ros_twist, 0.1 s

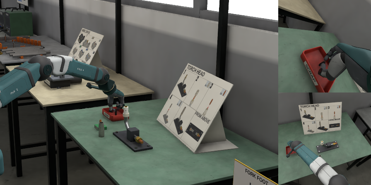R 825 186 25, 5 3 -100, 98 19 5, 6, tips 18 32 106, 18 62 108, 6 44 71. Camera -448 -1491 693, 62 74 -26, 77 -64 1

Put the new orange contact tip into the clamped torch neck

twist: {linear: {x: -0.087, y: -0.050, z: 0.112}, angular: {x: -0.03, y: 0.03, z: 0.00}}
gripper: {position: 0.006}
thumb: {thumb_x: 0.000, thumb_y: 0.000, thumb_z: 0.000}
index: {index_x: 0.000, index_y: 0.000, index_z: 0.000}
middle: {middle_x: 0.000, middle_y: 0.000, middle_z: 0.000}
